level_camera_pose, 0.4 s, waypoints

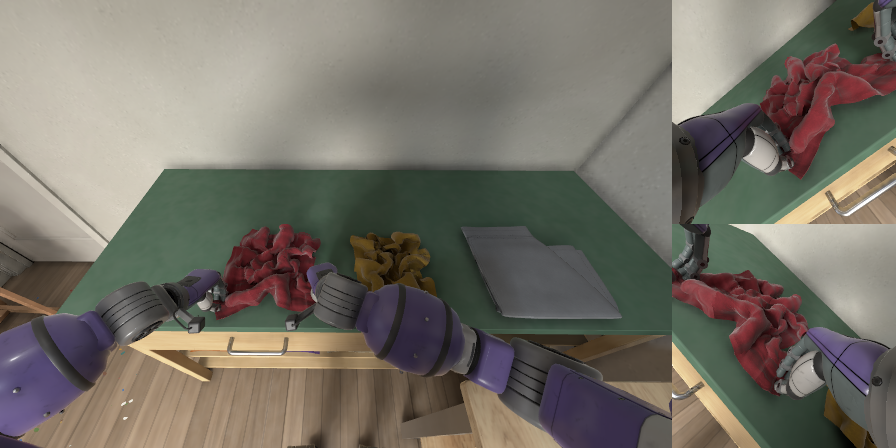R -36 564 262, 0 100 0, -29 0 96, 5, tips 15 37 124, 21 57 125, 4 57 125, -13 57 122. L -274 563 250, 0 100 0, -10 0 -99, 5, tips 15 -37 125, 21 -57 125, 4 -57 125, -13 -57 122. Base. Head 0 49. Camera 713, 0 75 66, 100 0 0
R491641316500600500471500596005t500500500i500500500m500500500r500500500 L431641313500600500490500401005t500500500i500500500m500500500r500500500 B500500500 E500500

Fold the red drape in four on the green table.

R491642315500600500471500596005i500499500 L431642313499600499490499401005t500501500m500499500 B500500501
